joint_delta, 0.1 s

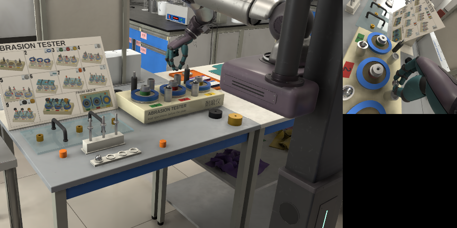R joints -12 80 -62 69 -79 -89 55, 635 -66 158, -1 0 -100, 37 93 0, 10, tips 15 32 124, 24 59 127, 6 55 123, -10 43 56, -22 42 51. Torso joints 869. Base. Camera -577 876 584, 73 -56 -39, -59 -81 6

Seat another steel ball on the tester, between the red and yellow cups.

R529524513475532550542490t503512497i498488495m500499500r500500501l500500500 B500500500
